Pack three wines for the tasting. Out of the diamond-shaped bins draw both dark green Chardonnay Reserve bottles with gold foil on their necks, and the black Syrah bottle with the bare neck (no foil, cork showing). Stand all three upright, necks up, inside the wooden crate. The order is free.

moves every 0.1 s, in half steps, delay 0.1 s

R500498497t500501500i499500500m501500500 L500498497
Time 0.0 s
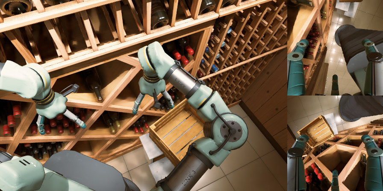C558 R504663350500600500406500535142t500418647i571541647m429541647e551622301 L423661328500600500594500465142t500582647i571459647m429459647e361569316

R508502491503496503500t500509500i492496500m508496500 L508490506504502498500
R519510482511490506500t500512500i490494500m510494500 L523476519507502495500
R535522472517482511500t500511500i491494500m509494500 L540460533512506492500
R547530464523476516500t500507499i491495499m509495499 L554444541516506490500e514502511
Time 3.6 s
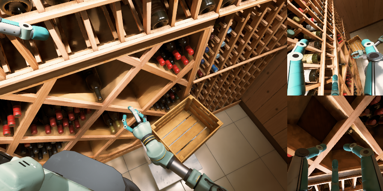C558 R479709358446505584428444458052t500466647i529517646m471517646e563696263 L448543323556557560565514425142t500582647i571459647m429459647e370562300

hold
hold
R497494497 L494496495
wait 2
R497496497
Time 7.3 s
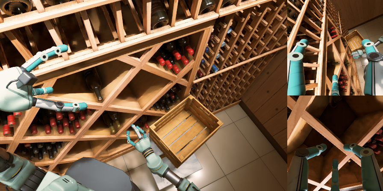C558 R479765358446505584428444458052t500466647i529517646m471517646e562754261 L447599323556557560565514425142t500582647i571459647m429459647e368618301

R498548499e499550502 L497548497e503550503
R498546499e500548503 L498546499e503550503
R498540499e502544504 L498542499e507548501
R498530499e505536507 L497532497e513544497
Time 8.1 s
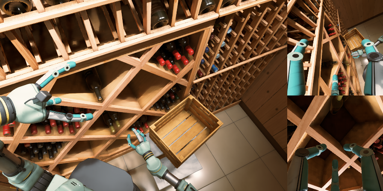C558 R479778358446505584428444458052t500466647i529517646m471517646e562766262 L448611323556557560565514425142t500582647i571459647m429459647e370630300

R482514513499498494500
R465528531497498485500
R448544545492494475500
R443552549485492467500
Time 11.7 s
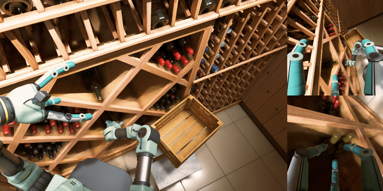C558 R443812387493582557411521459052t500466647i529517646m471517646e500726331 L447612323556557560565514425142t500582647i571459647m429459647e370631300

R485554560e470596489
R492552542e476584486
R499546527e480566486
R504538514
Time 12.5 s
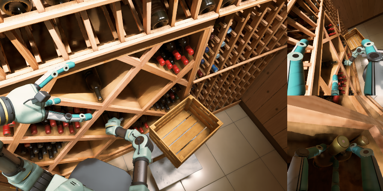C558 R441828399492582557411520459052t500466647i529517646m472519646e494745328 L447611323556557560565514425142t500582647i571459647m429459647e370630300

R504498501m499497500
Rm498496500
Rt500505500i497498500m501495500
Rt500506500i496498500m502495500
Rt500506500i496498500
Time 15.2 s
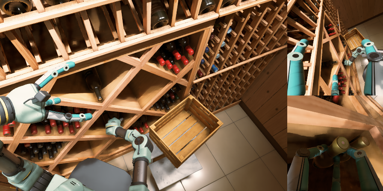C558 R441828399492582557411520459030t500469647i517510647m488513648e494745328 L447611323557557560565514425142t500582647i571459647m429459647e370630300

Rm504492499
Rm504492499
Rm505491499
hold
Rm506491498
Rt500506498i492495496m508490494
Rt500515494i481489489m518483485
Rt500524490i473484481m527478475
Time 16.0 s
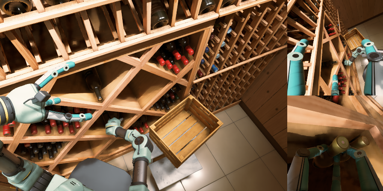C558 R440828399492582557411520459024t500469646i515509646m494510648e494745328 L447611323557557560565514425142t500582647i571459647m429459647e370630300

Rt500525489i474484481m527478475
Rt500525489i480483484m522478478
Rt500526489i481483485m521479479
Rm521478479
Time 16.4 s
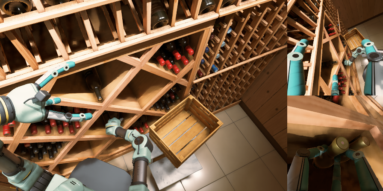C558 R441829399492582557411520459018t500470646i510509644m498509645e494745328 L447611323557557560565514425142t500582647i571459647m429459647e370630300

Rt500525489i482483485
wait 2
R505482497i482481485m520477479
R506472492
R510470485
R513476472
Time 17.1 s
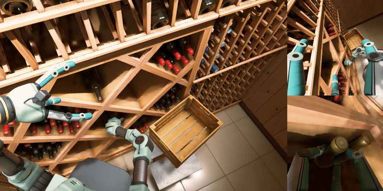C558 R441826399492582557411520459018t500470646i509508644m497508645e495743329 L447612324556557560565514425142t500582647i571459647m429459647e370630300

R522484454i484482485m519477480
R529488439
R531490433i485482486
R532492431
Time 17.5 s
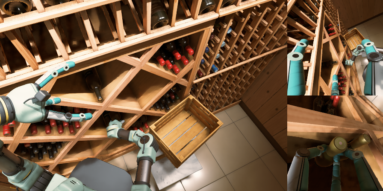C558 R445825391492582557411520459017t500469646i509507644m497507645e504742328 L447611323557557560565514425142t500582647i571459647m429459647e370630300

R532492431m518478481
R531494433t500527488i486482487
R524504445
R517512460
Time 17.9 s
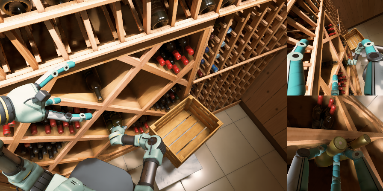C558 R450826380492582557411520459017t500469646i509507644m498507645e512743325 L447612323557557560565514425142t500582647i571459647m429459647e370630300

R510510475t500528487i487481487m517478482
L501498496
hold
hold
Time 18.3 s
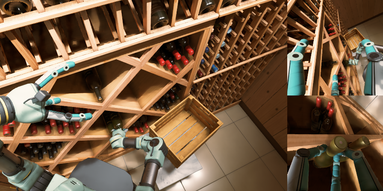C558 R450828378492582557411520459017t500469646i509507644m497507645e513745325 L447612323557557560565514425142t500582647i571459647m429459647e370630300

Ri488481488m516478483
R501496498500500500500
Ri489480488
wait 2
R501498498t500528486i490480488m515479484
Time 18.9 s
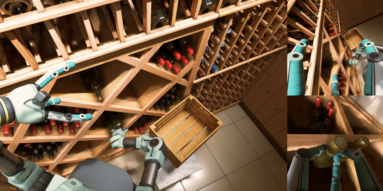C558 R450828378492582557411520459017t500468646i510506644m497506645e513745325 L447612323557557560565514425142t500582647i571459647m429459647e370630300

hold
R501496498
Ri491480489m514479485
R501498498
Ri492480489m513479485
R501496498i493480489m512479485
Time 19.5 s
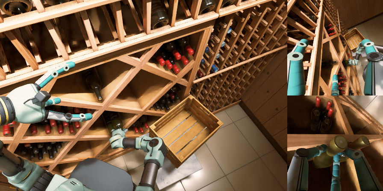C558 R450828378492582557411520459017t500468646i510506644m498506645e512746325 L447612323556557560565514425142t500582647i571459647m429459647e370630300

Rt500529487m511479486
hold
R504494498500502503500t500517494i495489495m507488493
R509492495502506510500t500502500i500499500m500499500
R512492492506510518500t500499500i502500500m498500500
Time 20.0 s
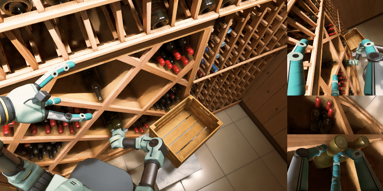C558 R450828378492581557410518461020t500468646i511507644m497508646e513746324 L447612323557557560565514425142t500582647i571459647m429459647e370630300

R513494493510516529500t500497500i503500500m497500500
R509496495512520536500t500496500i504500500m496499499
R508496496513520538500t500493500i511504500m490501499
R507496498514520537500t500494500i517508501m479507499
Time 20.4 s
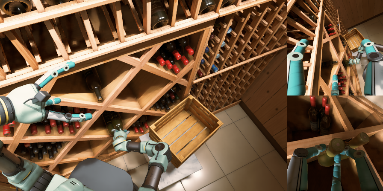C558 R451828377483575564404502471030t500463646i516509645m492512646e521754318 L447612323557557560565514425142t500582647i571459647m429459647e370630300

R506498499514520537500t500498500m474509499
R504498501514522540500t500502501i507504502m475508500
R504498501514522540500t500505500m480505500
R504500501514522540500t500506500m486500500
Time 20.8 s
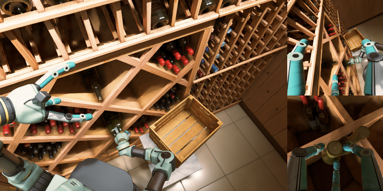C558 R452828378475565572403481483058t500463647i529516647m467522645e526765309 L447612323556557560565514425142t500582647i571459647m429459647e370630300

R504500498513520538500m497496501e513560446
R503500497513520538500m507495502
R501498496514520537500m510496502
R503500497515520538500
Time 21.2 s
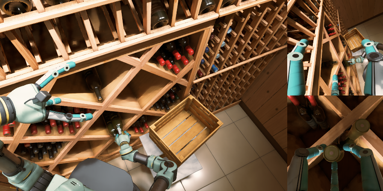C558 R452828378471553580409460493053t500467646i529516647m467518646e528776299 L447612323556557560565514425142t500582647i571459647m429459647e370631300

R501500498515520538500e488560442
R501500498513520538500
R503498500513522538500m501500500
R501500498514522537500
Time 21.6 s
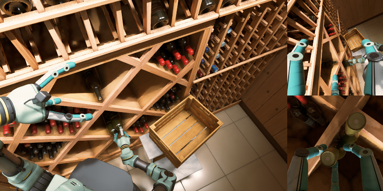C558 R452828378471539587420440500050t500467646i529516647m471517647e525786289 L447612323556557560565514425142t500582647i571459647m429459647e370631300

R501500498514520537500
R501500498512518533500
R501498498511514527500
R500498497508510519500
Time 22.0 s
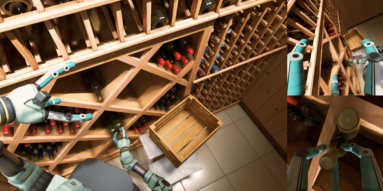C558 R453828379474527593435424504050t500467646i529516647m471517647e519795279 L447612323556557560565514425142t500582647i571459647m429459647e370631300

hold
hold
hold
R502498504t500503500i496498500m503498500
R502496507t500511500i489494500m510494500
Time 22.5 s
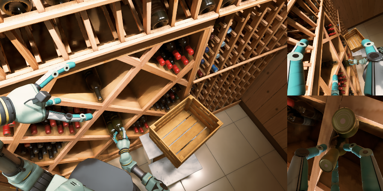C558 R453828378475524594438421504050t500467646i528516647m471517647e518797277 L447612323556557560565514425142t500582647i571459647m429459647e370631300

R502496507t500511500i489494500m510494500
Rt500511500i493496500m510494500
Rt500505500i499500499m505497500
Rt500501499i496498498m501499499
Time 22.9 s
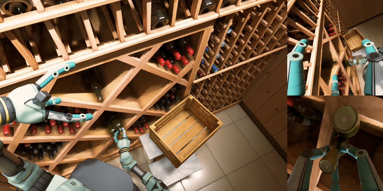C558 R453828379475524594438421504028t500478647i521512648m482510647e518796278 L447612323556557560565514425142t500582647i571459647m429459647e370631300

Rt500509496i485491493m511494494
Rt500518491i474484485m521488486
Rt500524487i468481478m527485481
Rm526486482
R502498501500502500500m525487483
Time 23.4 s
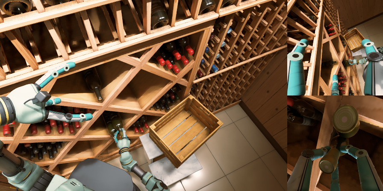C558 R453828379474524594438421503024t500479646i520511647m485508645e518796278 L447612323556557560565514425142t500582647i571459647m429459647e370631300

hold
Ri469482479
hold
hold
R496472502493498505500e516484518
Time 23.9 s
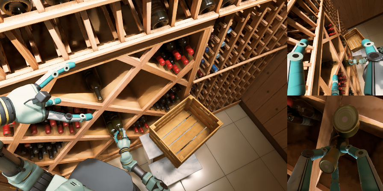C558 R453828379474524594439421503024t500479646i520511647m485508645e518796278 L447612323556557560565514425142t500582647i571459647m429459647e370631300

R492446504487494513500e535468533
R488412508482490522500e554446551
R487396507477488525500i468483479m523488485
R487394503471494526500
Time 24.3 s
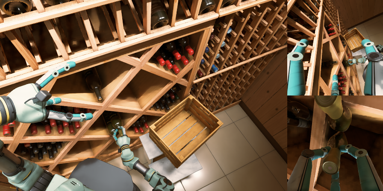C558 R451816381466530589447415508022t500480645i521510647m488508644e526788286 L447612324556557560565514425142t500582647i571459647m429459647e370630300

R491408495466502524500i466483477m520487485
R495422491462510521500
R498430496461514520500e508450550
R497434497462516518500e503452551
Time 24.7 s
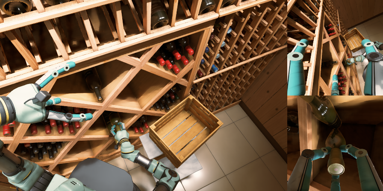C558 R450803381465545582460414530021t500481645i520510647m489508644e530778295 L447612323556557560565514425142t500582647i571459647m429459647e370630300

R498434499462516518500e498450550
R498434496462516515500e497448552
R502432494463514511500
R502432491463508501500
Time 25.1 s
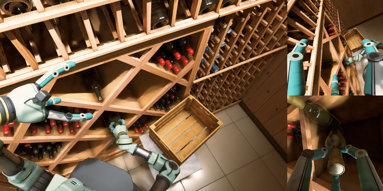C558 R450793380468561573471421554021t500481645i519511647m488508645e529769304 L447612323556557560565514425142t500582647i571459647m429459647e370630300

R504430488462504493500
R508434481464502487500
R509440476467500486500
R510452475473500489500
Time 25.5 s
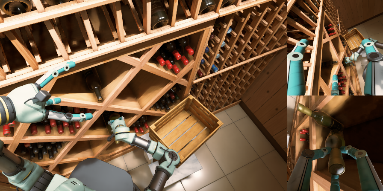C558 R451783378474578557468437571021t500481645i518512647m487507645e528753315 L447612323556557560565514425142t500582647i571459647m429459647e370630300

R509462476479500491500t501521489i470479477m523489484
R507474482
R506484489494500498500
hold
